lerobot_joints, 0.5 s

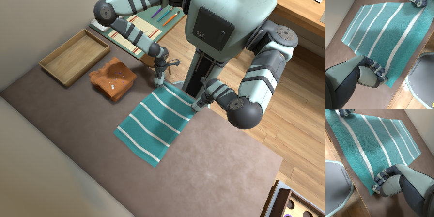R joints 86 32 42 138 38 53 -24, 238 -119 800, -33 0 -94, 89 33 -32, 10, tips 13 29 104, 18 51 105, 3 51 105, -11 51 102. L joints 94 10 32 140 42 55 10, 229 119 803, -34 -1 -94, -92 19 33, 11, tips 13 -28 105, 17 -52 105, 3 -52 105, -11 -52 102. Torso joints 779. Base. Camera 651 145 1616, -32 -18 -93, -63 78 7
{"right_j1.pos": 85.8, "right_j2.pos": 32.0, "right_j3.pos": 42.4, "right_j4.pos": 138.1, "right_j5.pos": 37.6, "right_j6.pos": 53.4, "right_j7.pos": -24.3, "right_grip.pos": 12, "right_thumb_x.pos": 12.8, "right_thumb_y.pos": 28.5, "right_thumb_z.pos": 103.8, "right_index_x.pos": 17.9, "right_index_y.pos": 50.7, "right_index_z.pos": 105.0, "right_middle_x.pos": 3.3, "right_middle_y.pos": 51.1, "right_middle_z.pos": 104.8, "right_ring_x.pos": -10.9, "right_ring_y.pos": 51.2, "right_ring_z.pos": 101.9, "left_j1.pos": 93.6, "left_j2.pos": 10.5, "left_j3.pos": 32.3, "left_j4.pos": 140.1, "left_j5.pos": 41.7, "left_j6.pos": 55.4, "left_j7.pos": 10.4, "left_grip.pos": 14, "left_thumb_x.pos": 12.7, "left_thumb_y.pos": -28.1, "left_thumb_z.pos": 104.5, "left_index_x.pos": 17.4, "left_index_y.pos": -51.5, "left_index_z.pos": 105.2, "left_middle_x.pos": 3.0, "left_middle_y.pos": -51.7, "left_middle_z.pos": 105.4, "left_ring_x.pos": -10.7, "left_ring_y.pos": -51.7, "left_ring_z.pos": 102.3, "t1.pos": 779.0, "forward.pos": 0.0, "left.pos": 0.0, "turn_left.pos": 0.0}

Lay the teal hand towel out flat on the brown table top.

{"right_j1.pos": 86.3, "right_j2.pos": 31.5, "right_j3.pos": 42.3, "right_j4.pos": 139.2, "right_j5.pos": 38.7, "right_j6.pos": 53.8, "right_j7.pos": -22.4, "right_grip.pos": 38, "right_thumb_x.pos": 12.4, "right_thumb_y.pos": 17.4, "right_thumb_z.pos": 104.8, "right_index_x.pos": 17.9, "right_index_y.pos": 61.4, "right_index_z.pos": 105.7, "right_middle_x.pos": 3.3, "right_middle_y.pos": 65.8, "right_middle_z.pos": 105.3, "right_ring_x.pos": -10.9, "right_ring_y.pos": 61.8, "right_ring_z.pos": 101.9, "left_j1.pos": 94.0, "left_j2.pos": 9.1, "left_j3.pos": 32.4, "left_j4.pos": 141.3, "left_j5.pos": 43.4, "left_j6.pos": 55.9, "left_j7.pos": 13.5, "left_grip.pos": 33, "left_thumb_x.pos": 12.5, "left_thumb_y.pos": -18.4, "left_thumb_z.pos": 104.7, "left_index_x.pos": 17.5, "left_index_y.pos": -60.3, "left_index_z.pos": 105.4, "left_middle_x.pos": 3.2, "left_middle_y.pos": -60.2, "left_middle_z.pos": 105.4, "left_ring_x.pos": -10.7, "left_ring_y.pos": -60.5, "left_ring_z.pos": 102.3, "t1.pos": 779.1, "forward.pos": 0.0, "left.pos": 0.0, "turn_left.pos": 0.0}
